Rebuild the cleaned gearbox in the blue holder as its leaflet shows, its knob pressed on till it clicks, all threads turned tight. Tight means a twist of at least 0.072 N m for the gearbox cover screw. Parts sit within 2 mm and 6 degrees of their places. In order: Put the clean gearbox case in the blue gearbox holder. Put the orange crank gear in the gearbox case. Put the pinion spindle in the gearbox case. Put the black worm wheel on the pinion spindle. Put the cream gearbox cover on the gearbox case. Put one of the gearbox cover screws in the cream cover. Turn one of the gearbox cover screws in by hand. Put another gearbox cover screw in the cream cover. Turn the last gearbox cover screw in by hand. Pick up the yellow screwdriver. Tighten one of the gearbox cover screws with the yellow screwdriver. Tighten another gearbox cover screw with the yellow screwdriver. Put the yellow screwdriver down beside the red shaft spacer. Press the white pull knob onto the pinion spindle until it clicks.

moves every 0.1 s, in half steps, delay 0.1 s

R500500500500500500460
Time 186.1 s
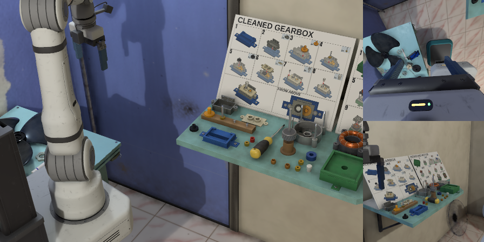C536 R416718638500600501574500432110e413633549

R506506501500502500460
R515516502499506502460
R539526504499514502460
R564536509500524500467
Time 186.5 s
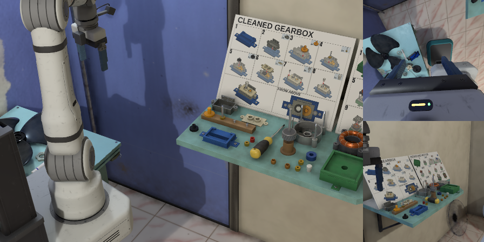C536 R418721638500600500572500430091e413633550

R585540512500532500500
R596540514498538499500
R602538515498540499500
R605538514501538498500
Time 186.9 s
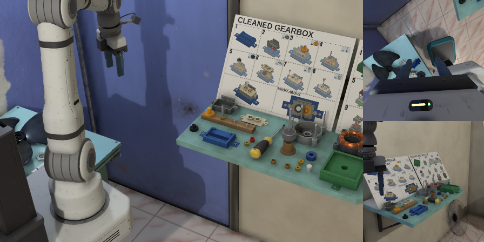C536 R436729641499600499553500415062e416635556

R605538514501538498500
R605536514501540498500
R605536514501540498500
R605536514501540498500
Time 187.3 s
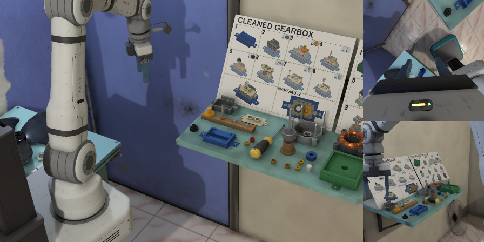C536 R457736644499600500528500404062e424637566

R605536514499540497500
R604536516499540497500
R605536514500540500500
R605536514500540500500
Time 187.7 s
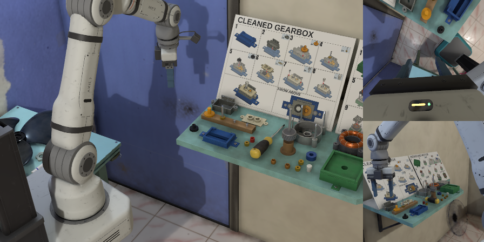C536 R479744647500600500499500400062e435643575

R605536514501538498500
R604538516499538497500
R602538515501538498500
R600540514501538498500
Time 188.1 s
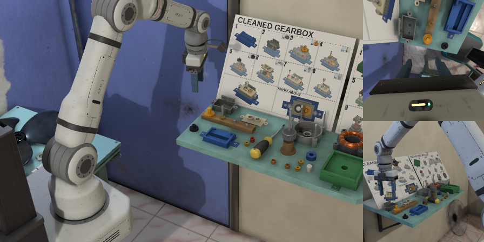C536 R500752650499600499472499404062e448651584

R590538512501534498500
R573534510499528497500
R549528507501520498500
R528524504501510498500
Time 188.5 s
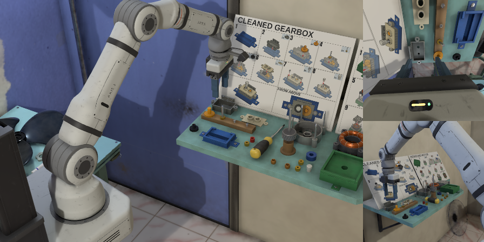C536 R518759652500600499451499413062e460661590

R511516502500504500500
hold
hold
R500498500
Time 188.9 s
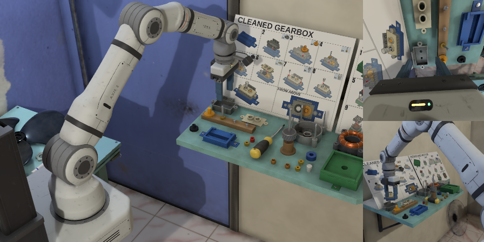C536 R520762653500600500448499415062e463664591

hold
hold
hold
R499508502
R500520507
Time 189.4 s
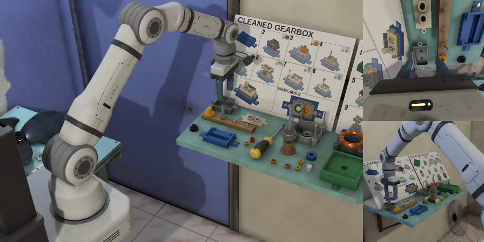C536 R520762653500600500448500415062e463665591

R501534514
R501542519
R499544513
R500542504
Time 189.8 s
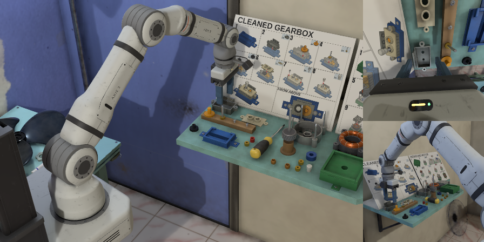C536 R520769656500600500448499415062e465669595

R500532500
R500522500
R500512500
hold
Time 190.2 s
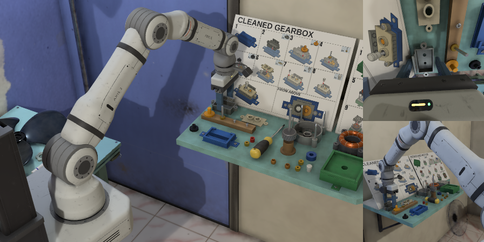C536 R520774656500600500448500415062e466671596

R500510500500500500460
R500508500499502502460
R500508500497502501460
R500504500497500501460
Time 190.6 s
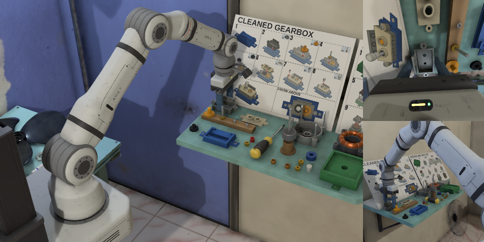C536 R520775656500600501448501415055e466671596

R498502499500498500490
R498502499500500500490
R498502499500500500490
hold
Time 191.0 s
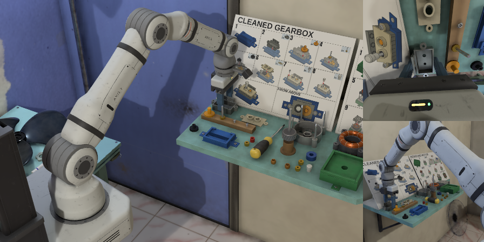C536 R520776656500600501448501415051e466671596

hold
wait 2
R501488498
R499470497
R498440492
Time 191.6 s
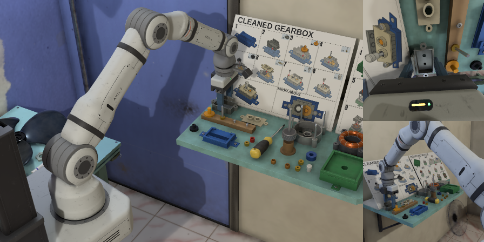C536 R520774656500600500448500415051e466671596

R496418479
R494410458
R490420437
R486444416
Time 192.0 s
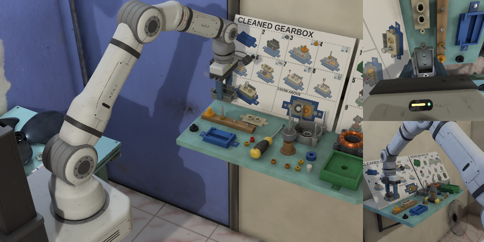C536 R519759650500600501448501415051e462663590

R483470401
R484498396
R484518396
R485538406
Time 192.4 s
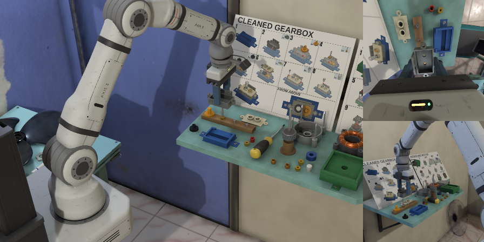C536 R516754630500600501448501415051e456651577

R487550419
R490554441
R494548462
R498538480
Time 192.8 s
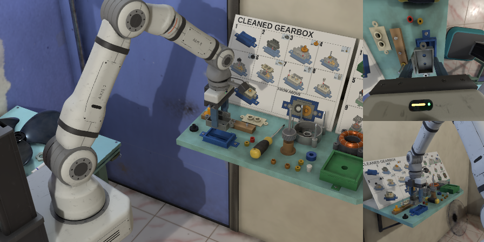C536 R514764615500600501448501415051e456648571

R498526492
R498514499
hold
hold
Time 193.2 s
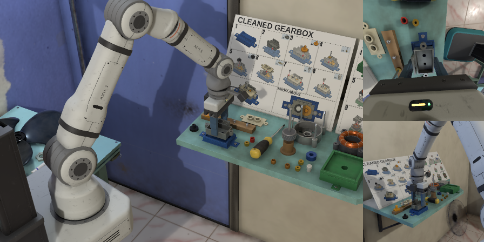C536 R514769613500600500448500415051e458650571

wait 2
R500500500
R501502498
R501506498
R501508498
R498508499
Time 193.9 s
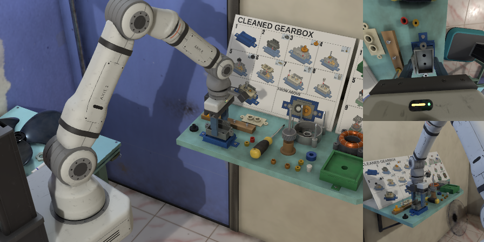C536 R514770613500600500448500415051e458650571

R498510499
R500510500
R502508501
R500504500
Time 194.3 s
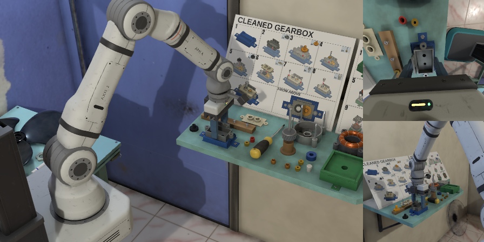C536 R514772613500600500448500415051e459651572

R498504499
hold
hold
R500500500
hold
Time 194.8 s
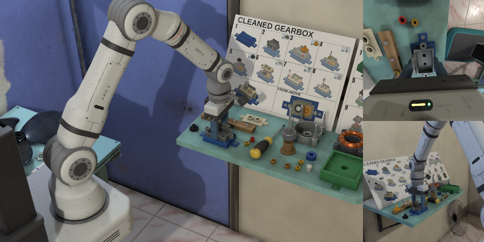C536 R514773613500600500448500415051e459651572

hold
hold
R500500500500500500510
R500500500500500500505
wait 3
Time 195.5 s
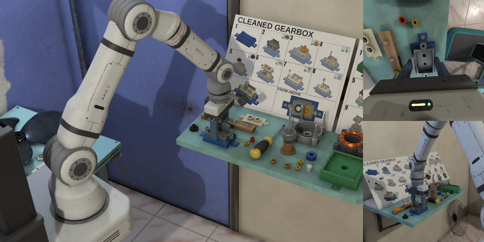C536 R514773613500600500448500415056e459651572

hold
R500486500
R499470502
R498450508
R495438520500500500470
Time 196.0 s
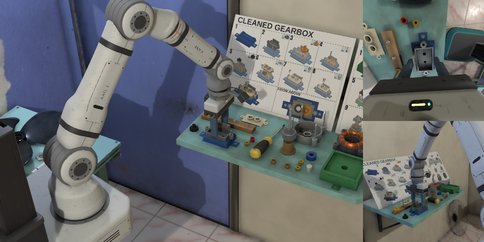C536 R514769613500600500448500415056e458650571

R487442550
R481458581
R476482602497502501500
R476502602
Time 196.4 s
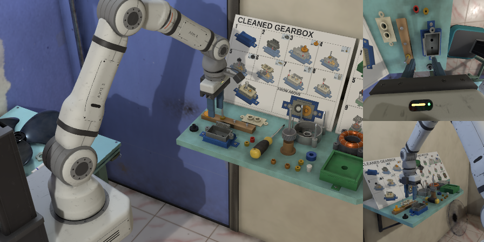C536 R511758625500600500448500415039e453648573

R479520585500502500500
R485532563
R492534534
R497528514
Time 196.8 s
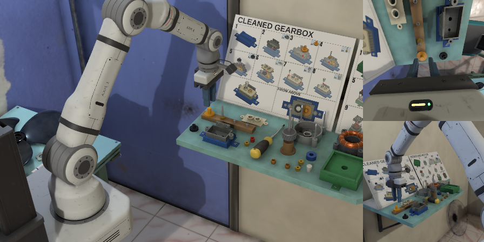C536 R507763641500600499447499416026e454654583

R499516502
hold
hold
hold
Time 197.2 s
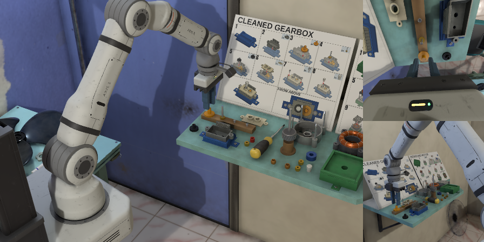C536 R506766642500600500447500415026e455656585

hold
R500510500
R499520497
R499524497
R500520500
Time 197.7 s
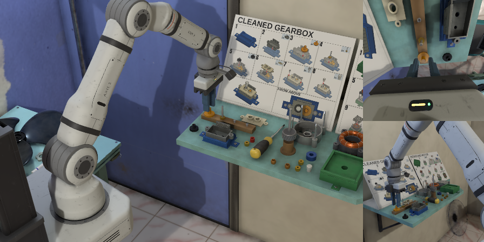C536 R506769642500600499447500415026e456656586

R500512500
hold
hold
R500500500500500500474
R500500500
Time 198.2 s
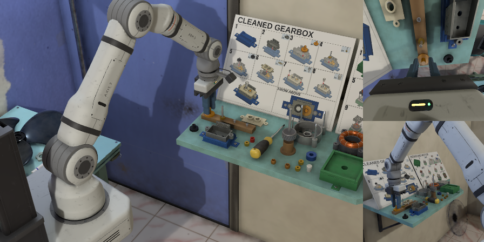C536 R506771642500600500447500415026e457657587

hold
hold
hold
hold
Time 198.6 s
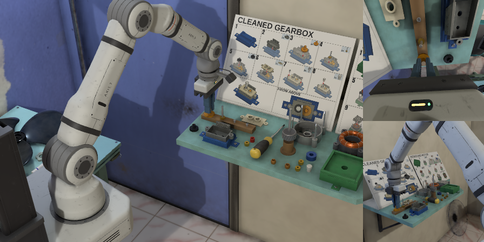C536 R507771642500600500447500415012e457657587

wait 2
R500488500
R498476499
R496462491
R494452478
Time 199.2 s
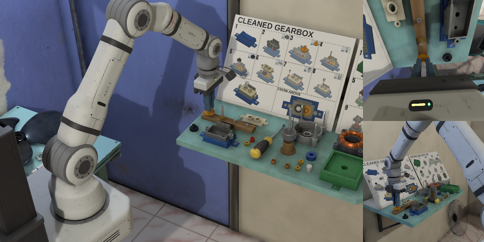C536 R506768642500600500447500415011e456656586

R488448452
R484454427
R494464409500498500500
R513472406
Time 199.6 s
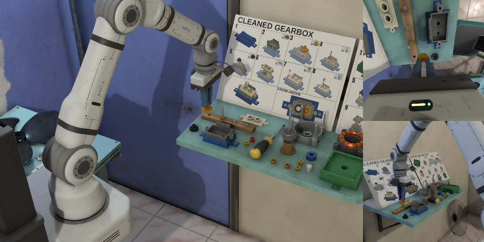C536 R504758631500600500447500415011e451649577

R535484414
R551496428
R551512446
R541524464500498500500
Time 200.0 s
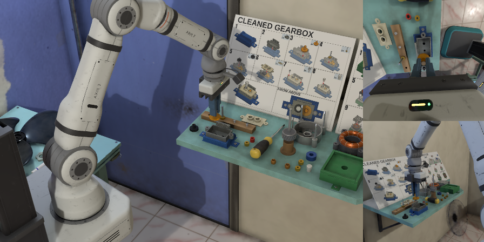C536 R512756614500600500447500415011e450645568

R523536481
R508544493
R500538500
R499526502
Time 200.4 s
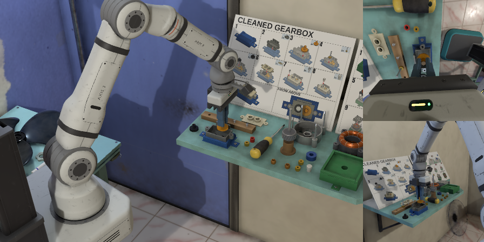C536 R516764611500600500448500415011e457648569

R500512500
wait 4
R500500500
R500502500
R498506499
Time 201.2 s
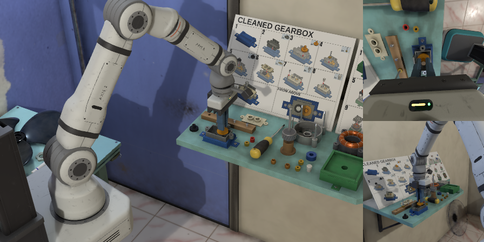C536 R516766611500600500448500415011e457649569

R498510499
R500512500
R500512500
R500510500
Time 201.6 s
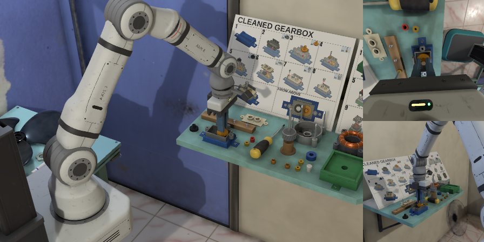C536 R516768611500600500448500415011e459650570

R498510499
R500510500
R500508500
R500506500
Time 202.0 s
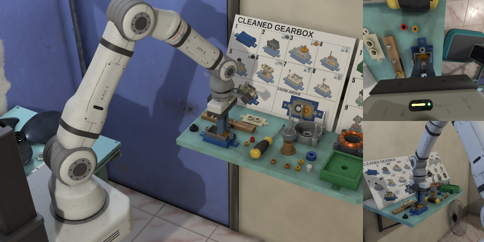C536 R516770611500600500448500415011e459650570

R498504499
R500504500
hold
R500500500
hold
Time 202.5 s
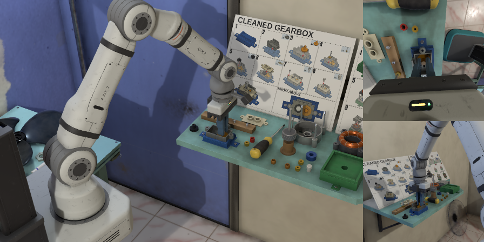C536 R516771611500600500448500415011e460651571

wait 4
R500500500500500500510
R501500498500500500506
hold
hold
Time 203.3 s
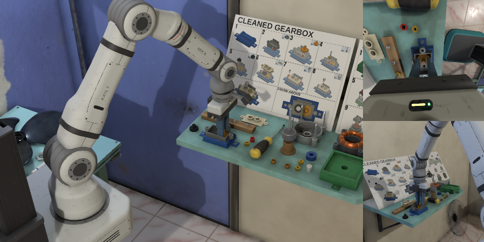C536 R516771611500600500448500415020e460651571

hold
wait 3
R498484499
R500468504500500500505
R501452526
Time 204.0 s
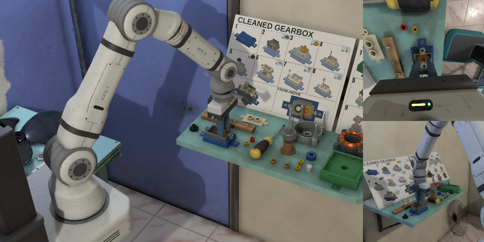C536 R516770610500600500448500415017e459650570

R502448552
R504452578500498500500
R505462593
R505482588
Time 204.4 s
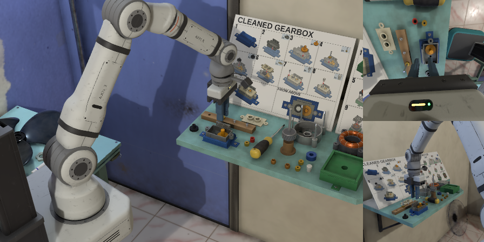C536 R516760620500600500448500414022e456649572

R504498574500498500500
R502512545
R501516522
R501512505
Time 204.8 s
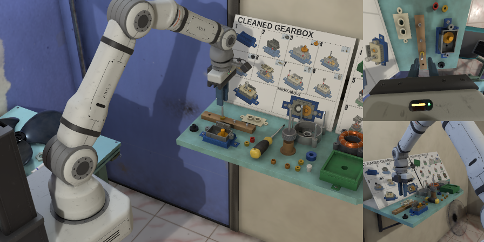C536 R517758635500600499450500414022e458654580

hold
R500502500
hold
hold
hold
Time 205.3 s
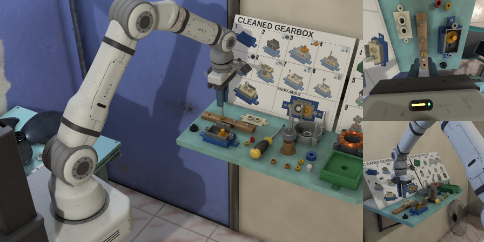C536 R517760636500600500450500414022e459655581

R500506500
R500516500
R499526497
R499530497
R500526500
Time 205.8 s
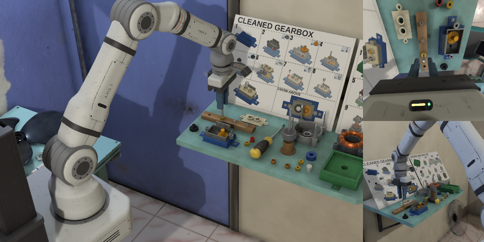C536 R517763636500600500450500414022e460656582

R500518500
R500508500
hold
R500500500
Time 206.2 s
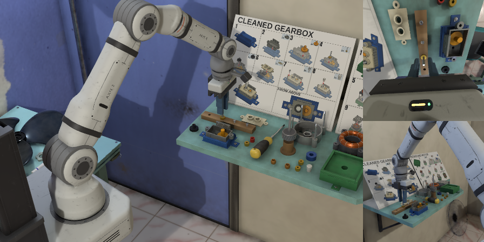C536 R517767636500600500450500414022e461657583

R500500500500500500478
hold
hold
hold
hold
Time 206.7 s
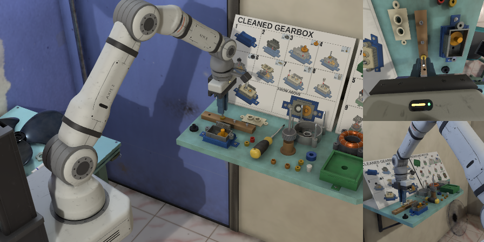C536 R517767636500600500450500414009e461657583

hold
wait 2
R500488500
R499474497
R496454491
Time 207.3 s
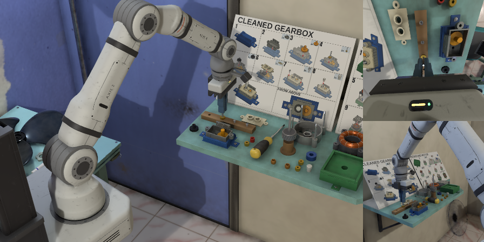C536 R517767636500600500450500414005e461657583

R491442476
R484440447500502500500
R476450422
R472476412499502502500
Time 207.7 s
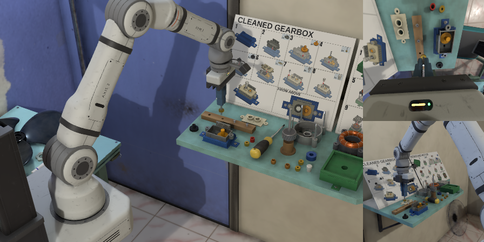C536 R516756630500600500449500414005e456651577

R474502421499502502500
R483530449
R492544474
R496544491
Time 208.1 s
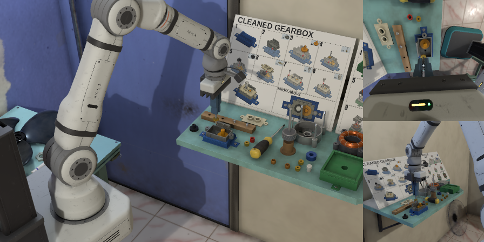C536 R511755615500600500448500415005e451645568

R499530497
R500514500
hold
R500500500
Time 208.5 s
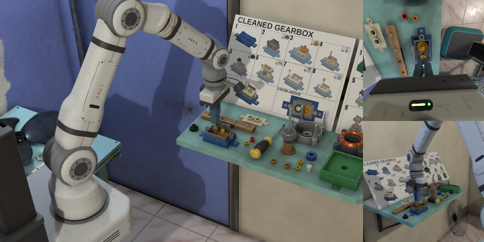C536 R510762614500600500448500414005e453647569

hold
hold
R500500500500502500500
hold
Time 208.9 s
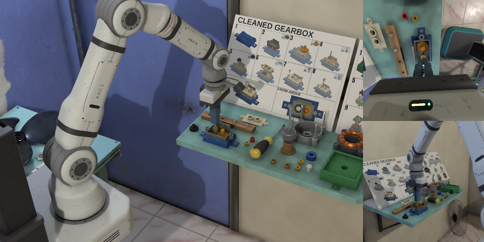C536 R510762614500600500448500414005e453647569

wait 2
R500500500
R500502500
R500506500
R500510500
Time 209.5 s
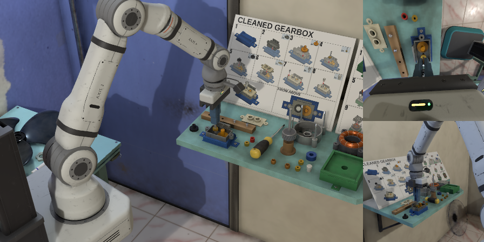C536 R510763614500600500447500415005e453647569

R500512500
R500512500
R500512500
R500510500
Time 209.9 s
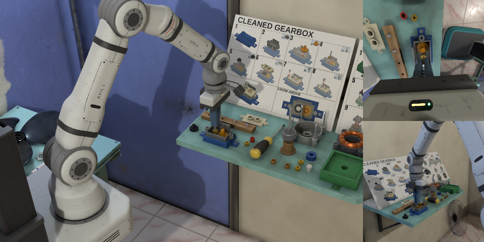C536 R510765614500600500447500415005e454648570

R500508500
R500506500
R500506500
hold
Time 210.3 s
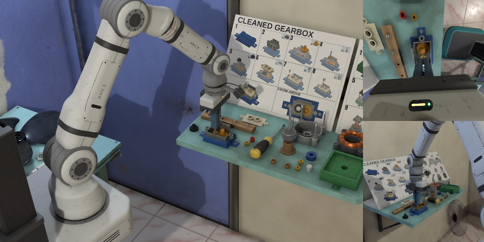C536 R510767614500600500447500415005e455648571

R500502500
hold
hold
R500502500500500500510
R500502500500500500508
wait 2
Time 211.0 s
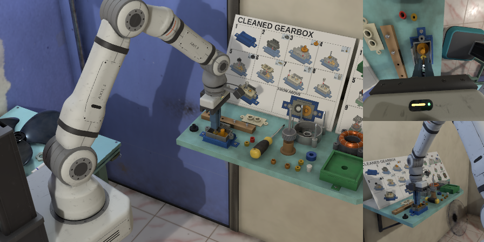C536 R510767614500600500447500415011e455648571

hold
hold
R500488500
R498474499
R495460501
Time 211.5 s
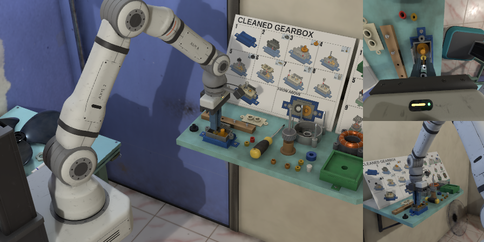C536 R511767614500600500447500415013e455648571

R488456509500500500513
R468472528
R448494542
R436520551500502500500
